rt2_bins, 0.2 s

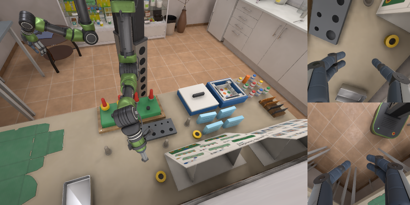R 396 -390 212, 0 0 -100, -37 93 0, 37, tips 0 -28 146, 12 27 147, -12 26 147. L 386 614 130, 0 -1 -100, 17 99 -1, 63, tips 0 41 146, 12 -40 146, -12 -39 146. Base. Camera 535 816 814, -48 -41 -78, -68 73 4

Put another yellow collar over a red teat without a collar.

0 128 128 128 128 128 128 179 128 128 128 128 128 128 128 128 128 124 157 124 129 129 146 127 128 128 128 128 128 128 128 128 128 128 128 128
